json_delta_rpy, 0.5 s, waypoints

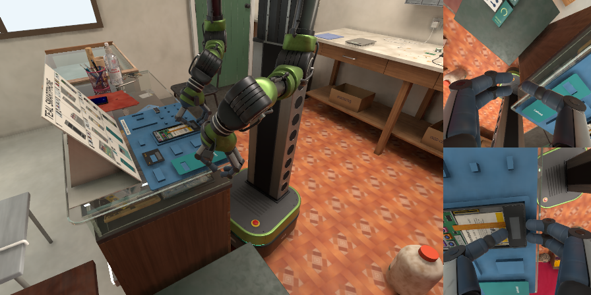R 388 -17 16, 2 -1 -100, -97 24 -2, 26, tips 0 -22 130, 12 21 131, -12 21 130. L 535 286 57, 0 0 -100, 41 -91 0, 13, tips 0 16 130, 12 -14 131, -12 -14 131. Base. Camera 862 657 501, -54 -60 -59, -73 69 -3

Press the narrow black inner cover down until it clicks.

{"right": {"position": {"x": -6.5, "y": 0.8, "z": 3.7}, "rotation": {"roll": 0.6, "pitch": 2.2, "yaw": 0.0}, "thumb": {"thumb_x": 0.0, "thumb_y": 0.0, "thumb_z": 0.2}, "index": {"index_x": 0.0, "index_y": 0.1, "index_z": -0.1}, "middle": {"middle_x": 0.0, "middle_y": 0.2, "middle_z": 0.0}}, "left": {"position": {"x": 0.2, "y": 0.0, "z": -0.1}, "thumb": {"thumb_x": 0.0, "thumb_y": 0.2, "thumb_z": 0.4}, "index": {"index_x": 0.0, "index_y": 0.1, "index_z": 0.1}, "middle": {"middle_x": 0.0, "middle_y": 0.3, "middle_z": -0.1}}, "base": {"forward": 0.1, "left": -0.1, "turn_left": 0.0}}
